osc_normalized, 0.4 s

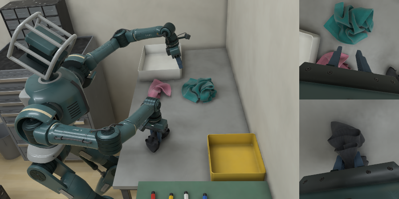R 465 0 815, 0 -2 -100, -95 32 0, 20. L 557 398 999, 24 4 -97, 16 -99 0, 40. Base. Camera 703 -967 1769, -20 79 -58, 98 16 -12

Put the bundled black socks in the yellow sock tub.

[0.004, -0.003, 0.117, 0.000, 0.000, 0.000, 0.73, 0.000, 0.000, 0.000, 0.000, 0.000, 0.000, 0.28, 0.000, 0.000, 0.000]
